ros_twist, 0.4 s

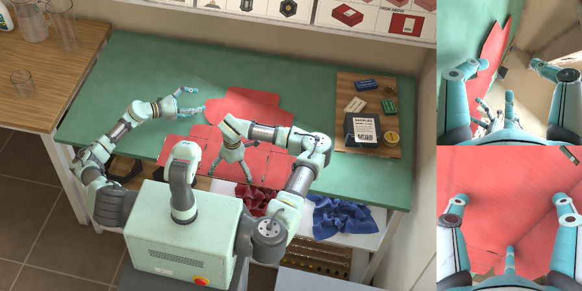R 459 -23 15, 5 1 -100, -100 -1 -5, 142, tips 0 -81 147, 73 42 145, -70 44 147. L 671 164 79, 57 -80 -19, 72 38 59, 80, tips 0 48 146, 41 -24 146, -41 -24 147. Base. Camera -618 -270 1553, 59 16 -79, 25 -97 -1

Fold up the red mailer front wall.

right_twist: {linear: {x: -0.005, y: 0.001, z: 0.005}, angular: {x: 0.00, y: -0.32, z: 0.01}}
right_gripper: {position: 0.134}
right_thumb: {thumb_x: 0.000, thumb_y: 0.000, thumb_z: 0.000}
right_index: {index_x: -0.003, index_y: -0.002, index_z: 0.002}
right_middle: {middle_x: 0.000, middle_y: 0.000, middle_z: 0.000}
left_twist: {linear: {x: 0.008, y: 0.003, z: -0.001}, angular: {x: 0.00, y: 0.00, z: 0.00}}
left_gripper: {position: 0.080}
left_thumb: {thumb_x: 0.000, thumb_y: 0.000, thumb_z: 0.000}
left_index: {index_x: 0.000, index_y: 0.000, index_z: 0.000}
left_middle: {middle_x: 0.000, middle_y: 0.000, middle_z: 0.000}
cmd_vel: {linear: {x: 0.000, y: 0.000}, angular: {z: 0.000}}
